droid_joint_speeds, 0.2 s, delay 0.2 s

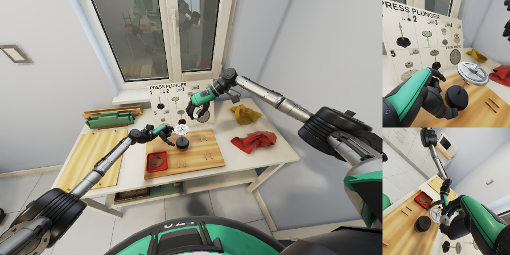R joints 63 38 -63 74 111 -70 -74, 522 -100 1025, 5 20 -98, -9 98 20, 17, tips 15 30 124, 24 62 125, 6 62 125, -11 43 56, -22 42 51. L joints 33 19 -42 60 90 -39 -8, 540 15 858, -19 -72 -66, -96 26 -1, 52, tips 15 -1 124, 15 -93 125, 6 -43 75, -10 -40 67, -21 -39 60. Torso joints 377. Base. Head -9 47. Camera 88 -12 1434, 66 -10 -74, -15 -99 0

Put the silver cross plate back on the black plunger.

[0.28, -0.66, -0.21, -0.67, -0.19, -0.44, -0.29, 0.97, 0.000, 0.000, 0.000, 0.000, 0.000, 0.000, 0.000, 0.000, 0.000, 0.000, 0.000, 0.000, 0.000, 0.000, 0.000, 0.00, -0.17, 0.01, -0.22, 0.03, 0.06, -0.18, 0.45, 0.000, 0.000, 0.000, 0.000, 0.000, 0.000, 0.000, 0.000, 0.000, 0.000, 0.000, 0.000, 0.000, 0.000, 0.000, 0.000, 0.000, 0.000, 0.00, 0.00, 0.00]
